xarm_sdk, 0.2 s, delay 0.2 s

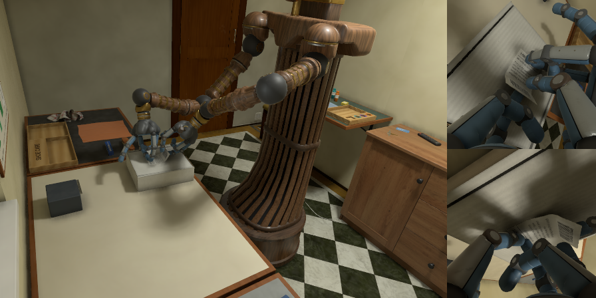R 798 24 851, 3 44 -90, -28 86 41, 0, tips 0 -6 174, -26 0 114, 0 11 179, -140 0 161. L 714 33 872, 65 -15 -74, 74 -5 67, 12, tips 0 24 179, -26 0 113, 0 -8 176, -139 0 161. Base. Camera 1173 1208 1568, -49 -74 -47, -86 51 9
right.set_servo_cartesian([797.7, 24.3, 851.1, 155.2, 8.8, -166.0])
right.set_gripper_position(0)
right.move_thumb(0.0, -5.7, 173.7)
right.move_index(-25.7, 0.0, 113.7)
right.move_middle(-0.2, 10.5, 179.4)
right.move_ring(-139.7, -0.1, 160.8)
left.set_servo_cartesian([714.3, 33.2, 872.3, 138.0, 4.8, 82.0])
left.set_gripper_position(54)
left.move_thumb(0.0, 24.4, 178.6)
left.move_index(-25.7, 0.0, 113.1)
left.move_middle(0.2, -7.5, 176.5)
left.move_ring(-138.7, 0.0, 161.3)
base.move(0.0, 0.0, 0.0)

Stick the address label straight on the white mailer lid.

right.set_servo_cartesian([797.3, 24.7, 850.7, 155.2, 8.9, -166.0])
right.move_thumb(0.0, -6.5, 176.9)
right.move_index(-25.1, 0.0, 114.0)
right.move_middle(-0.1, 10.0, 179.3)
right.move_ring(-139.2, -0.1, 160.5)
left.set_servo_cartesian([686.2, 34.9, 873.0, 138.7, 4.7, 82.1])
left.set_gripper_position(29)
left.move_thumb(0.0, 24.6, 178.7)
left.move_index(-25.6, 0.0, 113.1)
left.move_middle(-0.8, -2.8, 173.9)
left.move_ring(-139.7, 0.0, 160.4)
base.move(0.0, -0.1, 0.0)
